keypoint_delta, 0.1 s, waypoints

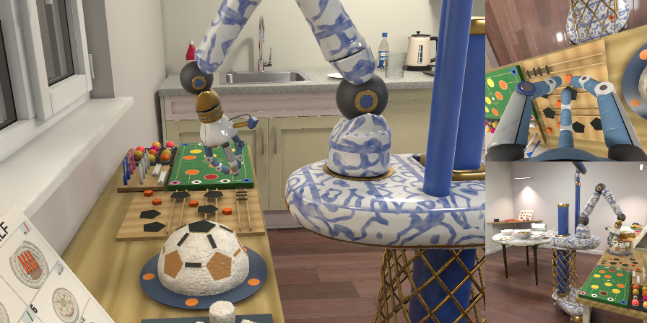R -34 386 1130, 29 93 24, -63 37 -68, 17, tips 0 -17 147, 14 8 147, -14 8 146. Base. Camera 536, -1 31 95, 100 2 0

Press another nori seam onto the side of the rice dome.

R494548594554484447529495479t500501500i500500500m500500500 B501501500
